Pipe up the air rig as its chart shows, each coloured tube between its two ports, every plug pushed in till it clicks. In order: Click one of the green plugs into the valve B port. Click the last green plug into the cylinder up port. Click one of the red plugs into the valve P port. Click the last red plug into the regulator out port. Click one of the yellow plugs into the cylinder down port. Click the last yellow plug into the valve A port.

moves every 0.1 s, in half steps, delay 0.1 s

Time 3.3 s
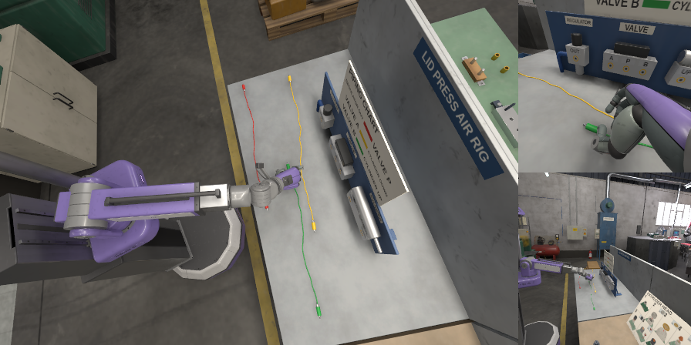C570 R494731329490586551598500519010t518528604i518568605m506536587r491532578l482532571e448685293

hold
hold
hold
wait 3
R495516516500502502500
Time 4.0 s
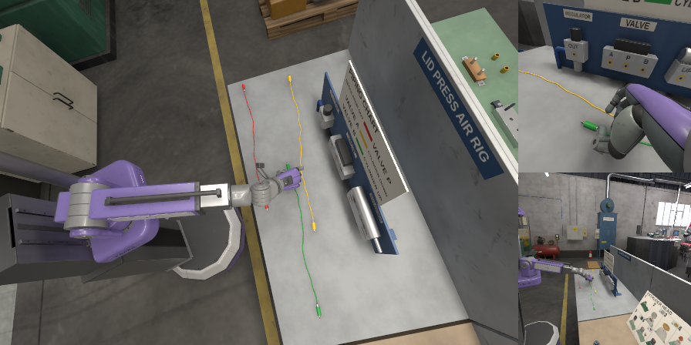C570 R494732329491586549598500518010t518528604i518568605m506536587r491532578l482532571e447686294

R492536529500504502500
R494544532500504500500
R496538522
R497522510500502500500
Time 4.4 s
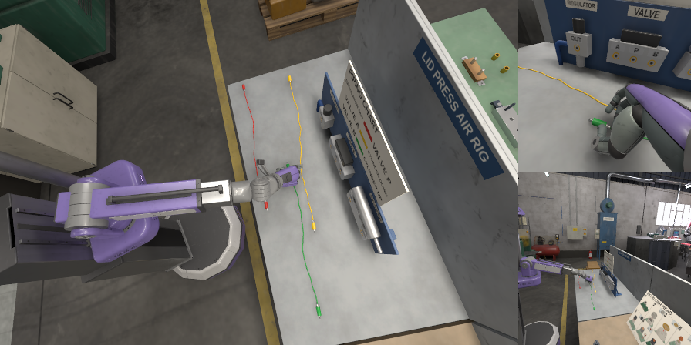C570 R493739334492586550599500516010t518528604i518568605m506536587r491532578l482532571e447691298

hold
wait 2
R498500500
R498504500
R500508500
